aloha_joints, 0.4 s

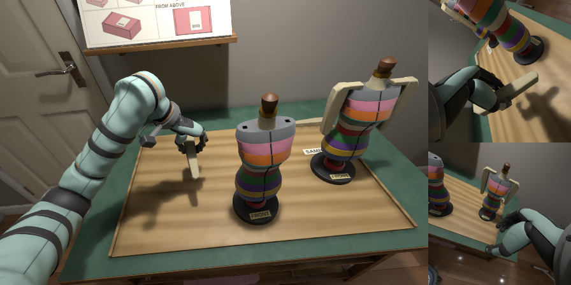R joints 22 97 18 115 136 -90 60, 435 -324 314, -15 31 -94, 98 16 -10, 42, tips 13 12 104, 18 67 105, 3 67 105. L joints 50 45 -7 112 109 -125 29, 516 221 170, 5 18 -98, -55 83 13, 22, tips 13 -20 104, 17 -55 105, 3 -56 105. Torso joints 177. Base. Head 18 31. Camera 190 26 538, 68 27 -68, 30 -95 -7
[0.866, 0.787, -0.127, 1.955, 1.895, -2.184, 0.497, 0.28, 0.013, -0.020, 0.104, 0.017, -0.055, 0.105, 0.003, -0.056, 0.105, 0.388, 1.697, 0.318, 2.001, 2.370, -1.573, 1.049, 0.52, 0.013, 0.012, 0.104, 0.018, 0.067, 0.105, 0.003, 0.067, 0.105, 0.177, 0.000, 0.000, 0.000, 0.317, 0.549]

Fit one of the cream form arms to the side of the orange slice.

[1.072, 0.880, -0.256, 2.120, 1.950, -2.304, 0.576, 0.10, 0.014, -0.036, 0.100, 0.017, -0.044, 0.102, 0.004, -0.052, 0.103, 1.072, 1.591, -0.271, 2.059, 2.317, -1.637, 1.306, 0.52, 0.013, 0.012, 0.104, 0.018, 0.067, 0.105, 0.003, 0.067, 0.105, 0.177, 0.000, 0.000, 0.000, 0.314, 0.549]
